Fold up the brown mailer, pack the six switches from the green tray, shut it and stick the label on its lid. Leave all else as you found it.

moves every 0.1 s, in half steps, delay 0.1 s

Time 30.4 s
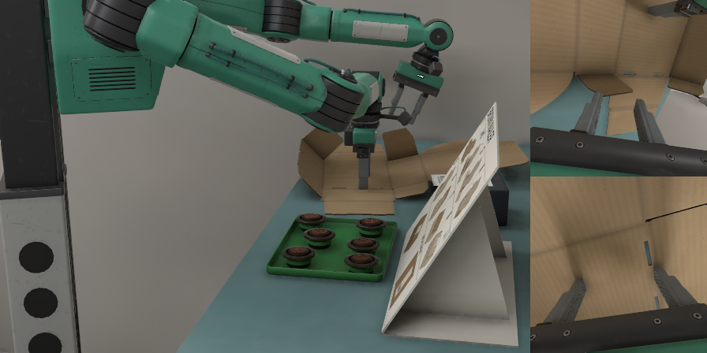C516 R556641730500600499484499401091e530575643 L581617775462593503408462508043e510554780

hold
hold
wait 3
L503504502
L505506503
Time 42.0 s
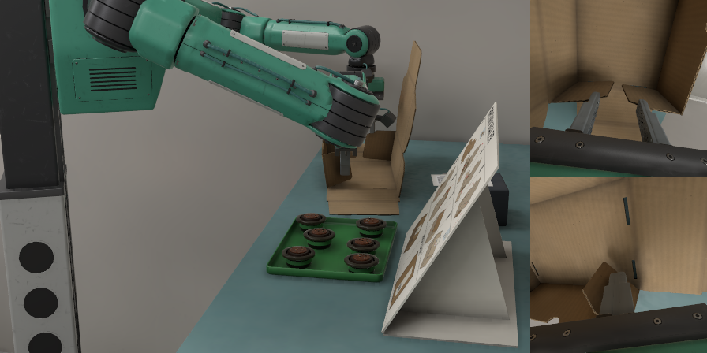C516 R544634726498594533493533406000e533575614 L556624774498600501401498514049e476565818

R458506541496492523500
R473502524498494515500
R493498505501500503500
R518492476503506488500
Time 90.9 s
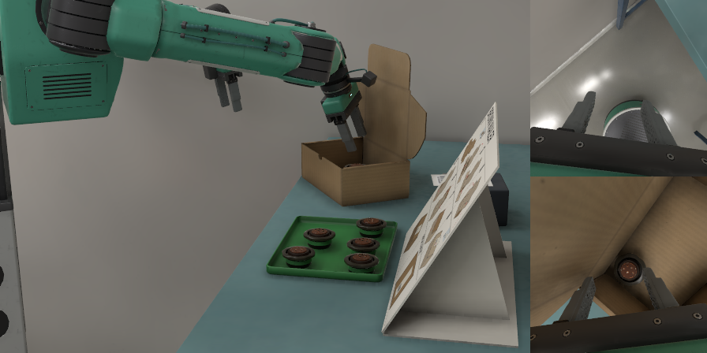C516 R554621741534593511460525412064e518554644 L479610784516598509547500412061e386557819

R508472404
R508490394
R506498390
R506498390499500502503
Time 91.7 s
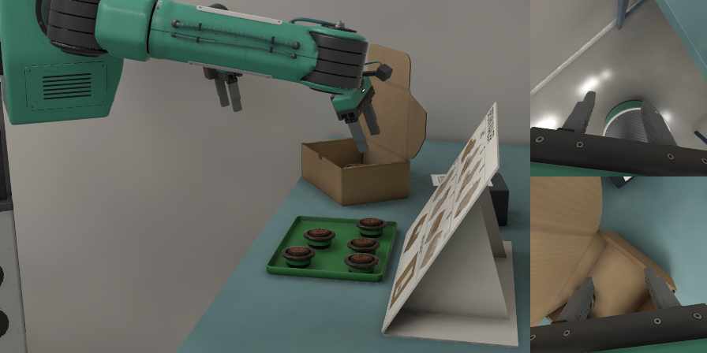C516 R556610699534593511460525412067e527550601 L479610784516598508547500412061e386557819

R506498390
R508496391
R506498393
R502502394500500500503
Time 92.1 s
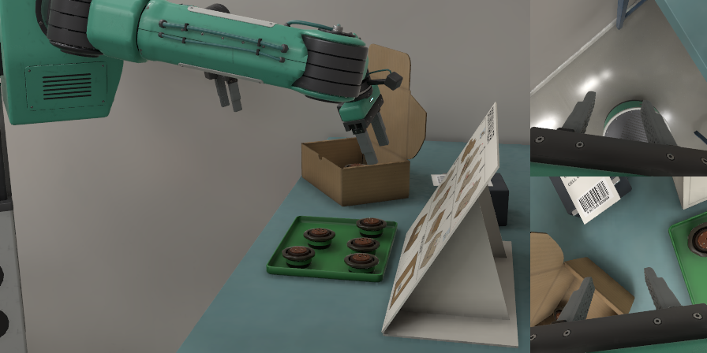C516 R558610678534593511460526412067e524549578 L479610784516598508547500412061e386557819

R494514395
R484528401499500502504
R470548419
R458560441500500500500
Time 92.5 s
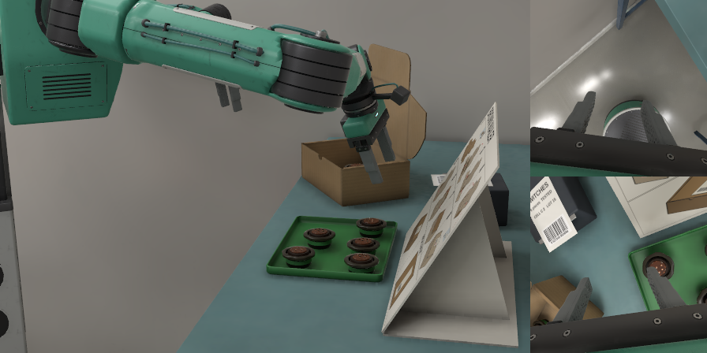C516 R557613653534593511460525412074e516548557 L479610784516598509547500412061e386557819

R471540469
R490514490
hold
hold
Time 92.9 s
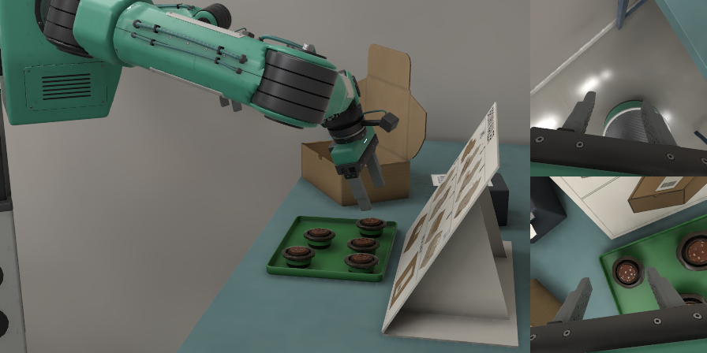C516 R551622644534593512460526412074e511551550 L479610784516598509547500412061e386557819

R497522500
R496546502
R496556502
R497552500
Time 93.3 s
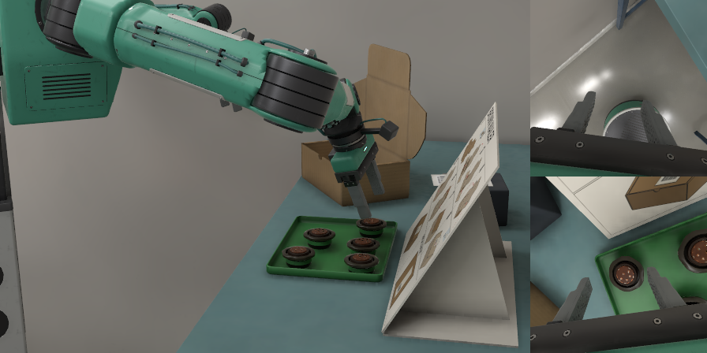C516 R551628645534593511460525412074e511553551 L479610784516598509547500412061e386557819

R497540498
R496526499
R497512500
R498502499
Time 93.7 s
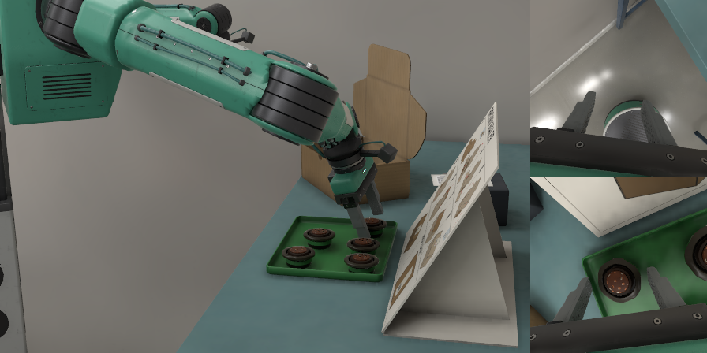C516 R551637645534593511460525412074e511558553 L479610784516598509547500412061e386557819

hold
R498500499502500501470
hold
hold
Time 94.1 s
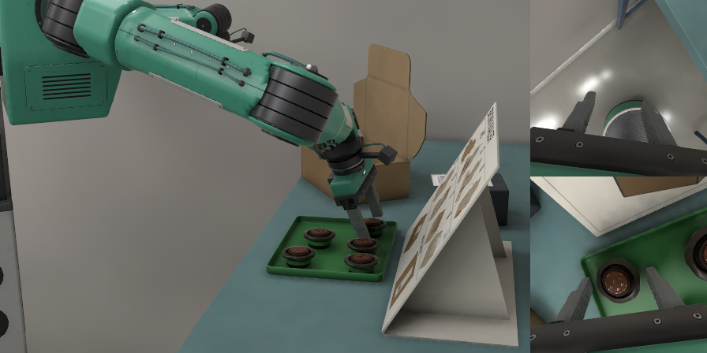C516 R551638645534594511460525412062e511558553 L479610784516598509547500412061e386557819

hold
hold
hold
R498462499e506480499
R499428502e508464496
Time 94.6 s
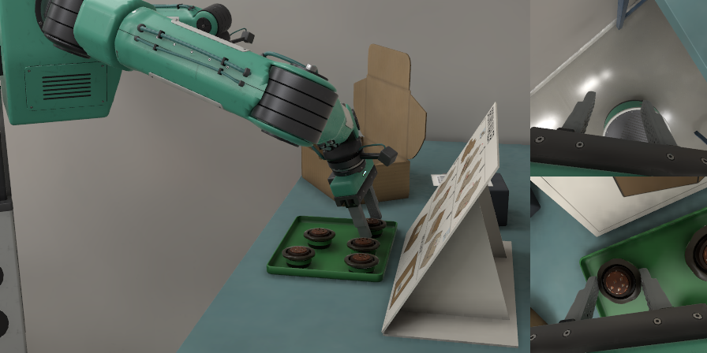C516 R551637645533594512460525412054e511558553 L479610784516598509547500412061e386557819

R500416516
R503422535
R505438561
R506454582
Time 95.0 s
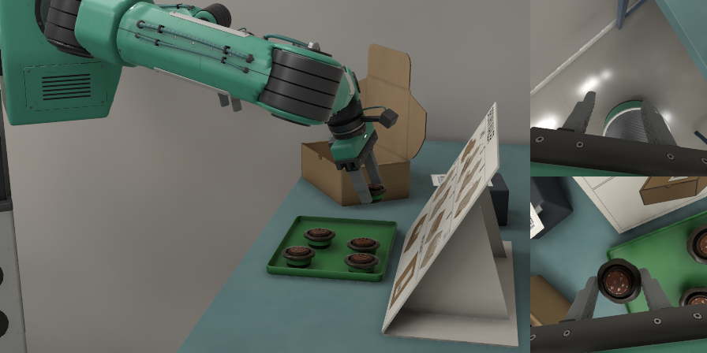C516 R551620651533593512460526412054e513551554 L479610784516598509547500412061e386557819

R506466595
R507472597
R507476597500500497500
R507482597
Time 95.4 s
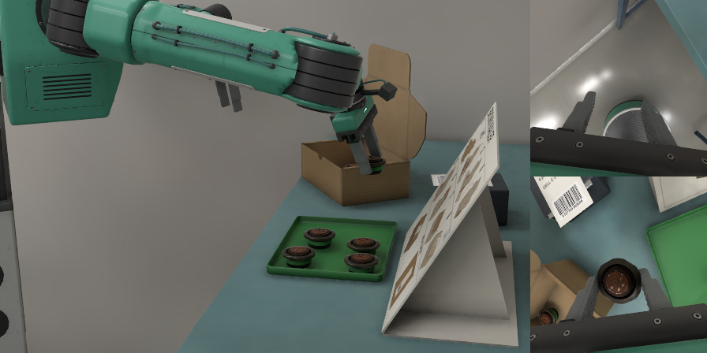C516 R553613669533594511460525412054e522551571 L479610784516598509547500412061e386557819

R507490597
R508496599
R508500599
R507504597
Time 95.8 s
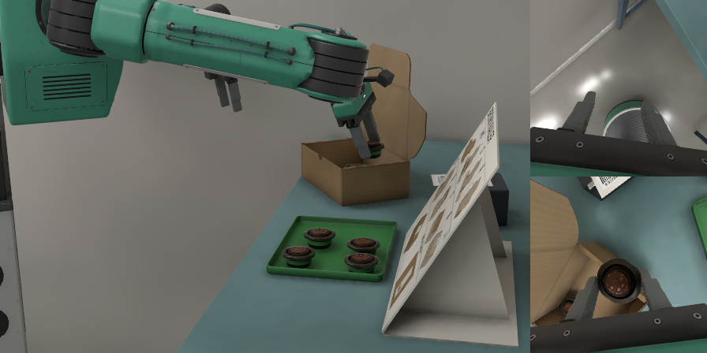C516 R555611691534594511460525412054e527552593 L479610784516598509547500412061e386557819

R507506597
R508506599
R508506599
R509506589
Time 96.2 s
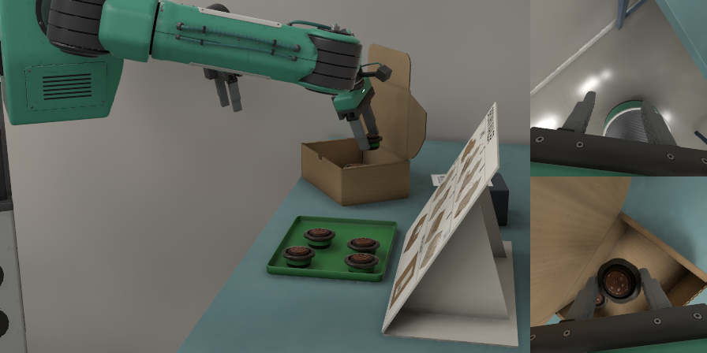C516 R558613717533594511460525412054e526553616 L479610784516598509547500412061e386557819

R505504552
hold
R499496494
R499496494
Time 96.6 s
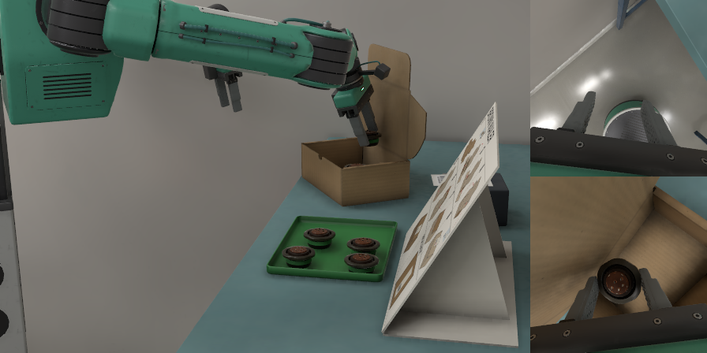C516 R559614727534593511460525412054e524553629 L479610784516598508547500412061e386557819

R500504497
R498530499
R498558499
R498572496501502498500
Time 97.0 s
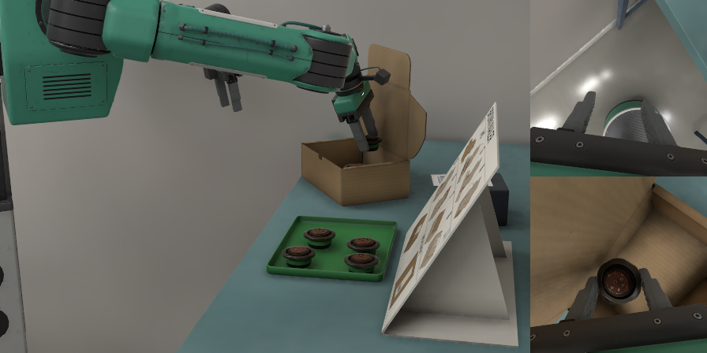C516 R559619727534593511460525412054e523555629 L479610784516598509547500412061e386557819

R498572496
R498558496
R498546496
R497530498
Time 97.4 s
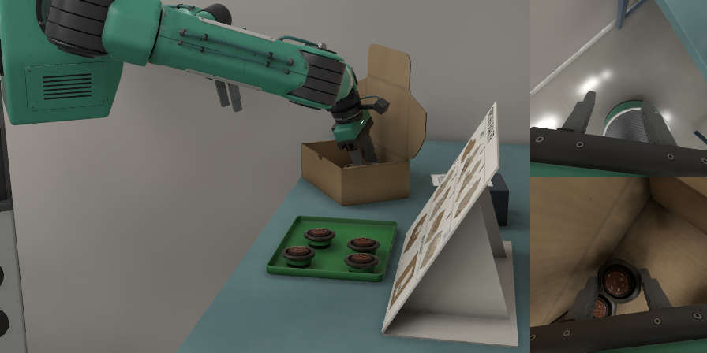C516 R559634726535593511459526412054e521562631 L479610784516598509547500412061e386557819

R498518499500500500510
hold
hold
hold
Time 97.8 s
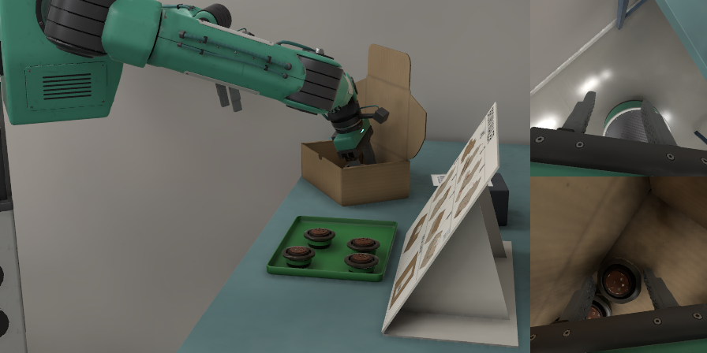C516 R559638726535593511459525412064e520565632 L479610784516598509547500412061e386557819

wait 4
R498498496
hold
hold
hold
R497456498
R498416496
R501400496
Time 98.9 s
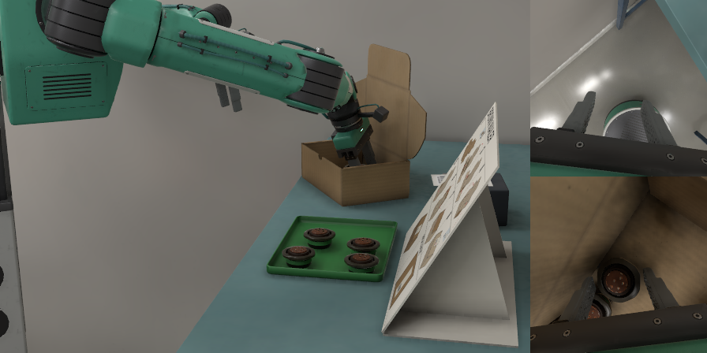C516 R558635726534593511459525412064e520563631 L479610784516598509547500412061e386557819

R497406490
R489424466
R480446435
R471470411
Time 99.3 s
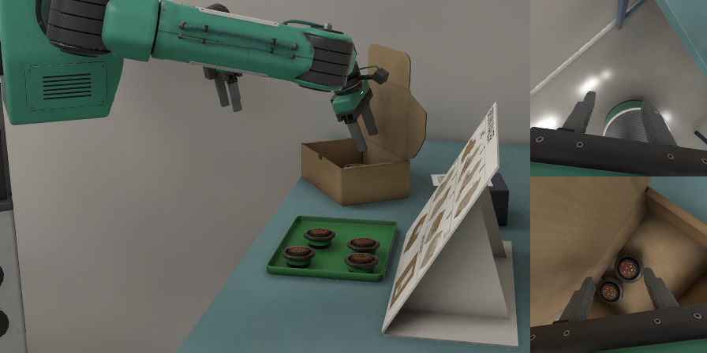C516 R558615723535593511459526412064e525553625 L479610784516598508547500412061e386557819

R467488400502500501503
R466496399
R463498399499500502500
R463500399
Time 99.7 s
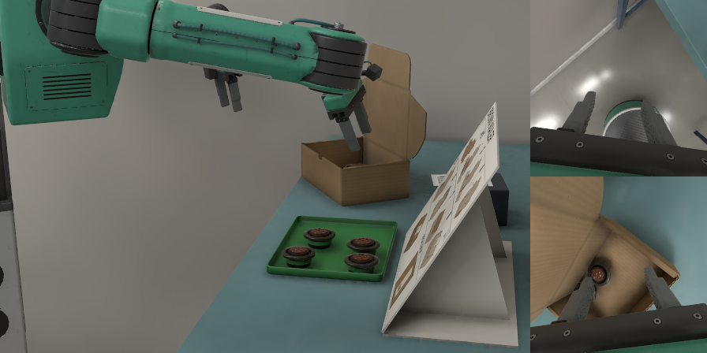C516 R551611703535593512460527413067e527551604 L479610784516598509547500412061e386557819

R466502399
R466506399
R464512397499500502503
R464518397
